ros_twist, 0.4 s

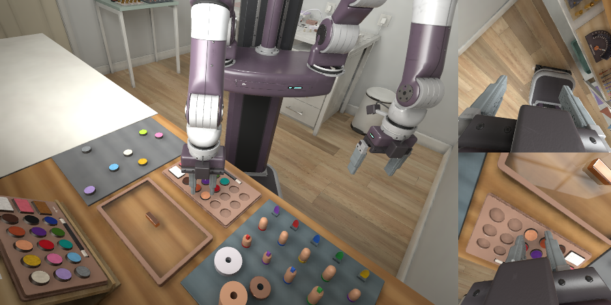R 481 -208 784, 0 0 -100, -1 -100 1, 35. L 430 238 825, 0 0 -100, 0 -100 0, 94. Base. Camera 901 -189 1265, -76 7 -65, 2 100 8

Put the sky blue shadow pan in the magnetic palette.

right_twist: {linear: {x: -0.069, y: -0.197, z: 0.058}, angular: {x: 0.02, y: 0.00, z: 0.05}}
right_gripper: {position: 0.035}
left_twist: {linear: {x: 0.000, y: 0.000, z: 0.000}, angular: {x: 0.00, y: 0.00, z: 0.00}}
left_gripper: {position: 0.094}
cmd_vel: {linear: {x: 0.000, y: 0.000}, angular: {z: 0.000}}
